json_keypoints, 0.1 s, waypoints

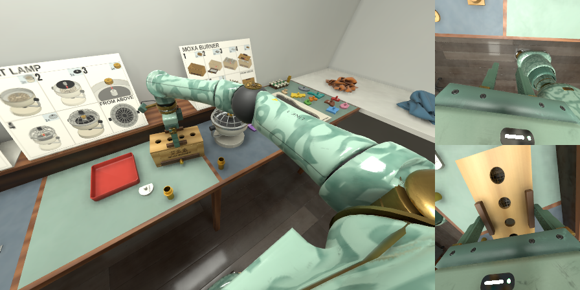R 647 -132 108, 1 0 -100, 97 -23 1, 103. L 385 365 259, 0 2 -100, -20 -98 -2, 38. Base. Head -32 45. Camera 166 -43 504, 60 -37 -70, -52 -85 0
{"right": {"points": [646.6, -131.9, 228.2, 587.3, -118.0, 107.9, 707.3, -146.1, 108.6]}, "left": {"points": [384.9, 363.0, 379.4, 379.0, 336.7, 258.9, 390.7, 393.2, 259.8]}, "base": [0.0, 0.0, 0.000], "head": [-0.551, 0.780]}

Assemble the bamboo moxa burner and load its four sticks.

{"right": {"points": [646.2, -131.5, 228.1, 591.6, -119.3, 107.8, 702.0, -145.0, 108.5]}, "left": {"points": [384.8, 362.7, 379.0, 378.9, 336.4, 258.6, 390.6, 392.9, 259.5]}, "base": [-0.1, -0.6, 0.000], "head": [-0.549, 0.780]}
